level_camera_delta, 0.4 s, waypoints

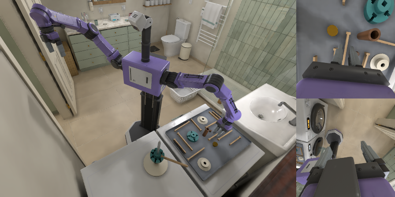R -543 441 831, 0 100 0, -88 0 47, 94. L 567 957 604, -27 95 -15, -51 0 86, 22. Base. Camera 1022, 3 70 71, 100 -4 0

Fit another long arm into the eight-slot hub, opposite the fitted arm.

R499500500500500500500 L501543505499499500500 B500500500
